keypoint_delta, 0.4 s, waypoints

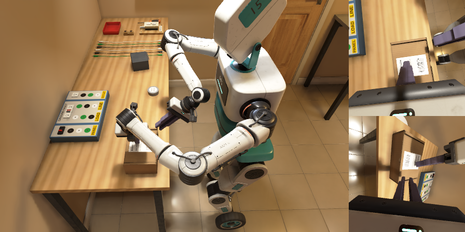R -75 846 740, -70 72 -2, -72 -70 -1, 14. L -177 881 682, 0 94 34, 100 -1 2, 0. Base. Camera 990, 0 73 69, 100 1 0

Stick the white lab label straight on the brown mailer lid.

R499483535501501501501501501 L519518499504500501495501501 B500500500
